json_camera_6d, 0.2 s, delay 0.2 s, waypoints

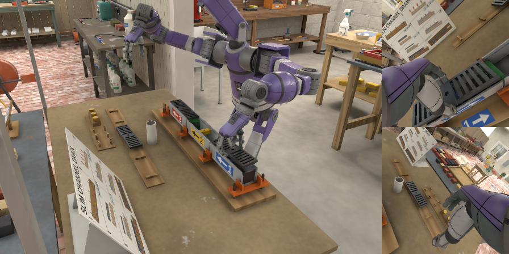R -270 -349 1523, 1 88 47, -56 40 -73, 71, tips 15 3 124, 24 89 126, 7 89 125, -10 40 66. L 148 79 1110, 17 88 44, 89 -33 32, 54, tips 15 -11 125, 24 -80 125, 6 -80 125, -10 -43 56. Base. Camera 728, 0 -88 -47
{"right": {"position": [-0.270, -0.349, 1.523], "rotation": [0.829, 0.261, -0.494, -0.559, 0.396, -0.728], "gripper": 0.071, "thumb": [0.015, 0.003, 0.124], "index": [0.024, 0.089, 0.126], "middle": [0.007, 0.089, 0.125], "ring": [-0.010, 0.040, 0.066]}, "left": {"position": [0.148, 0.079, 1.110], "rotation": [-0.432, -0.330, 0.839, 0.886, -0.331, 0.325], "gripper": 0.054, "thumb": [0.015, -0.011, 0.125], "index": [0.024, -0.080, 0.125], "middle": [0.006, -0.080, 0.125], "ring": [-0.010, -0.043, 0.056]}, "base": [0.000, 0.000, 0.000]}

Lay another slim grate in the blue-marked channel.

{"right": {"position": [-0.270, -0.349, 1.523], "rotation": [0.824, 0.266, -0.500, -0.567, 0.394, -0.724], "gripper": 0.071, "thumb": [0.015, 0.004, 0.124], "index": [0.024, 0.090, 0.126], "middle": [0.007, 0.090, 0.125], "ring": [-0.010, 0.040, 0.065]}, "left": {"position": [0.148, 0.082, 1.114], "rotation": [-0.448, -0.327, 0.832, 0.893, -0.213, 0.397], "gripper": 0.040, "thumb": [0.016, -0.023, 0.124], "index": [0.024, -0.073, 0.125], "middle": [0.006, -0.074, 0.124], "ring": [-0.010, -0.043, 0.056]}, "base": [0.000, 0.000, 0.000]}
